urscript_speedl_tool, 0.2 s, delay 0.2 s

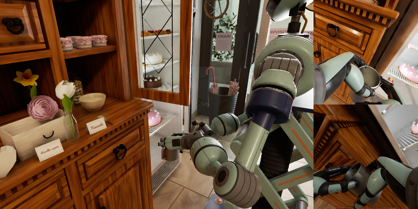R 61 609 876, -58 30 -76, -79 1 61, 96, tips 15 -12 123, 21 106 124, 4 106 125, -13 107 122. L 53 567 859, -4 62 78, 100 0 5, 69, tips 15 -6 124, 24 -89 126, 6 -90 125, -10 -43 55. Camera 1296, -1 38 92, 100 3 0

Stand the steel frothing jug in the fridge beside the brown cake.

speedl(in_tool([0.000, 0.000, 0.000, 0.00, 0.00, 0.00]), a=5) # right
rq_move(0) # right
set_thumb([0.000, 0.000, 0.000]) # right
set_index([0.000, 0.000, 0.000]) # right
set_middle([0.000, 0.000, 0.000]) # right
set_ring([0.000, 0.000, 0.000]) # right
speedl(in_tool([0.001, 0.004, 0.004, 0.00, 0.00, 0.00]), a=5) # left
rq_move(112) # left
set_thumb([0.000, 0.000, 0.000]) # left
set_index([0.000, 0.000, 0.000]) # left
set_middle([0.000, 0.000, 0.000]) # left
set_ring([0.000, 0.000, 0.000]) # left
